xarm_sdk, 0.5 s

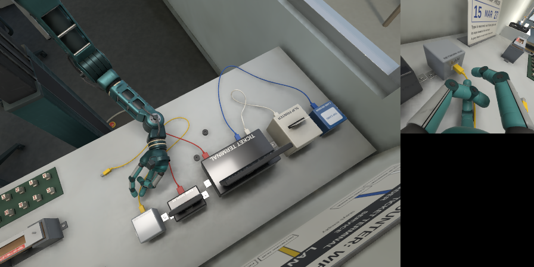R 43 -493 69, -78 -54 -31, -48 84 -25, 27, tips 0 30 106, 16 9 152, -15 9 152. Base. Camera 202 -677 798, 15 34 -93, 87 -49 -5
arm.set_servo_cartesian([43.3, -492.5, 68.7, -141.4, -66.3, 173.8])
arm.set_gripper_position(157)
arm.move_thumb(0.0, 29.6, 106.4)
arm.move_index(16.0, 9.2, 152.2)
arm.move_middle(-15.4, 8.9, 152.4)
base.move(0.0, 0.0, 0.0)

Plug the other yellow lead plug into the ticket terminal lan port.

arm.set_servo_cartesian([3.0, -455.2, 93.0, -135.4, -54.3, 154.1])
arm.set_gripper_position(156)
arm.move_thumb(0.0, 29.7, 106.4)
arm.move_index(16.0, 9.1, 152.2)
arm.move_middle(-15.4, 9.1, 152.4)
base.move(-0.2, 0.0, 0.0)
